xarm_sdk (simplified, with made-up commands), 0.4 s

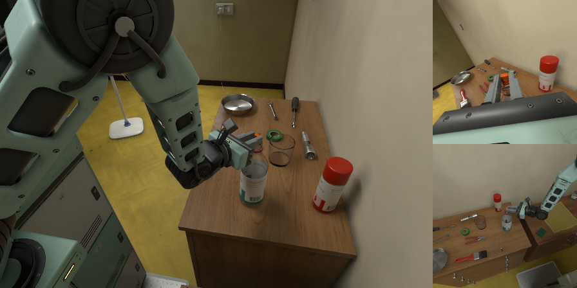R 600 311 279, 58 78 -21, 80 -60 -1, 18. Camera 607 -199 679, -16 75 -64, 98 19 -3
arm.set_servo_cartesian([600.2, 311.1, 278.7, -178.2, -77.8, 51.5])
arm.set_gripper_position(136)

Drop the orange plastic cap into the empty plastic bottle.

arm.set_servo_cartesian([600.2, 311.1, 278.7, -178.4, -77.8, 51.6])
arm.set_gripper_position(290)
